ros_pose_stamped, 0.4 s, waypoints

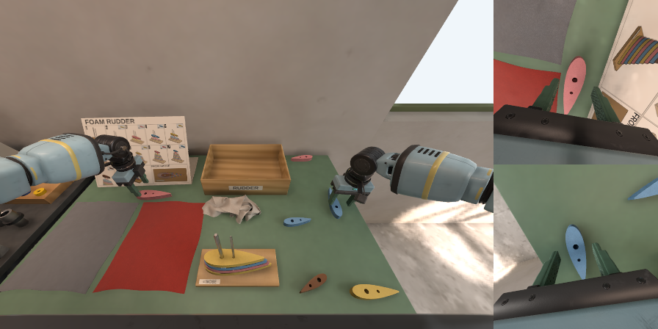R 518 -356 56, -1 1 -100, 9 100 1, 58. L 588 430 61, 1 -1 -100, 100 1 1, 58. Base. Head 0 43. Camera 159 0 588, 73 0 -68, 0 -100 0
right_pose: {position: {x: 0.5185, y: -0.3560, z: 0.0563}, orientation: {x: -0.045, y: -0.999, z: -0.004, w: 0.003}}
right_gripper: {position: 0.0576}
left_pose: {position: {x: 0.5877, y: 0.4298, z: 0.0614}, orientation: {x: 0.704, y: 0.710, z: 0.001, w: 0.006}}
left_gripper: {position: 0.0581}
base: {forward: 0.0000, left: 0.0000, turn_left: 0.000}
head: {pan: -0.001, tilt: 0.752}

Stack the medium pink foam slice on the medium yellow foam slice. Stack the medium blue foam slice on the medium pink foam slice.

right_pose: {position: {x: 0.5195, y: -0.3569, z: 0.0143}, orientation: {x: -0.048, y: -0.999, z: -0.004, w: 0.003}}
left_pose: {position: {x: 0.5865, y: 0.4301, z: 0.0170}, orientation: {x: 0.707, y: 0.708, z: 0.001, w: 0.006}}
base: {forward: 0.0002, left: 0.0000, turn_left: 0.000}
head: {pan: -0.001, tilt: 0.749}
